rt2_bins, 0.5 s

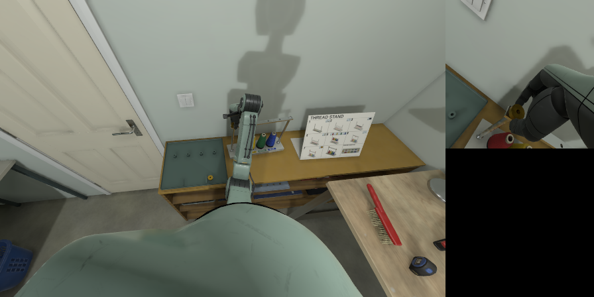R 671 217 280, 2 2 -100, 82 58 3, 13, tips 17 34 148, 22 79 150, 8 53 84, -13 50 74. Base. Head 24 54. Camera 97 30 865, 54 24 -81, 41 -91 0

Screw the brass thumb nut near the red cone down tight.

0 128 128 128 128 128 128 214 116 119 130 135 137 130 128 128 128 128 128 128 128 128 128 128 128
